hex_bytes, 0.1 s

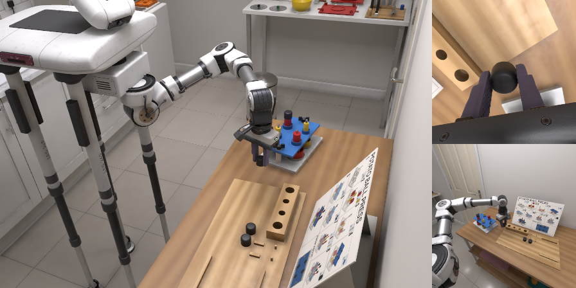R 97 827 1055, 0 100 -1, -74 1 68, 31. Base. Camera 967, -3 58 81, 100 6 0

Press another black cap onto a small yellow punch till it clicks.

6DB7F37B880680370FD19800800800
